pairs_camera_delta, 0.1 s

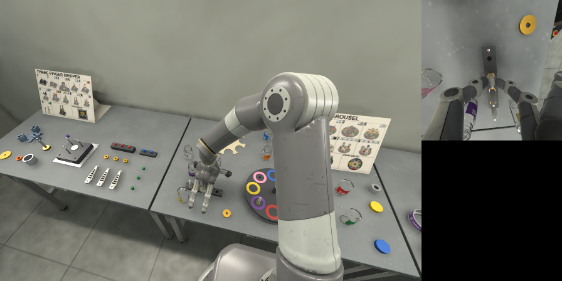R -14 215 878, -2 70 71, -35 66 -66, 12, tips 0 -19 175, 30 125 157, 0 17 178, -30 125 157. Base. Camera 856, 0 -66 -75

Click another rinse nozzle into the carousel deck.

position x=+1 y=-5 z=-6 rotation rx=+0.0 ry=+0.3 rz=+0.4 grip=-12 thumb thumb_x=+0 thumb_y=+3 thumb_z=+0 index index_x=+0 index_y=+0 index_z=+0 middle middle_x=+0 middle_y=-4 middle_z=-1 ring ring_x=+0 ring_y=+0 ring_z=+0 | base forward=+0 left=+0 turn_left=+0.0
